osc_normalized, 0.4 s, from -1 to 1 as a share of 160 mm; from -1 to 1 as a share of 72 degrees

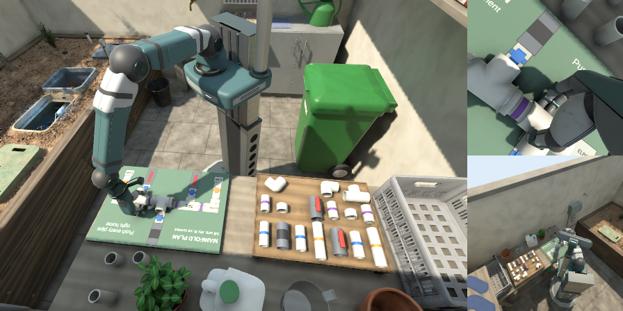R 575 138 927, -47 -38 -80, 62 51 -60, 35, tips 16 21 124, 24 71 125, 6 71 125. Base. Camera 537 697 1732, -39 -47 -79, -75 67 -2

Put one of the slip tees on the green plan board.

[-0.022, 0.022, -0.002, 0.000, 0.000, 0.000, 0.58, 0.000, 0.000, 0.000, 0.000, 0.000, 0.000, 0.000, 0.000, 0.000, 0.000, 0.000, 0.000]
